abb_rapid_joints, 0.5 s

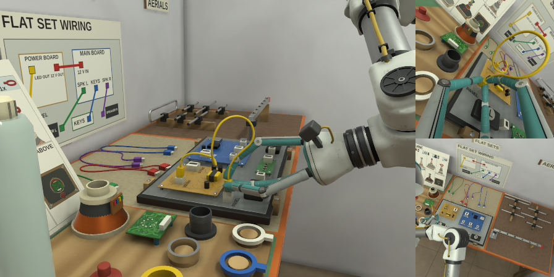R joints 137 -10 -115 103 -129 88 19, 680 148 801, 91 -6 -42, 5 -97 24, 7, tips 0 -11 200, 7 5 200, -8 6 200. Torso joints 114. Base. Camera 539 671 1042, 32 -90 -29, -94 -34 1
MoveAbsJ [137.0,-10.1,-114.8,102.8,-129.0,88.0,19.3], vmax, fine, tool0;
g_MoveTo 7.2;
Set_thumb [0.0,-10.9,200.0];
Set_index [7.4,5.3,200.1];
Set_middle [-8.1,5.7,199.7];
Set_torso [114.3];
Set_base [0.0,0.0,0.0];

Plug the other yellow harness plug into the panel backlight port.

MoveAbsJ [137.4,-9.7,-114.3,102.8,-128.4,87.8,18.7], vmax, fine, tool0;
g_MoveTo 0.0;
Set_thumb [0.0,-2.8,198.5];
Set_index [5.5,2.0,198.9];
Set_middle [-2.2,1.7,198.6];
Set_base [0.2,0.0,0.0];
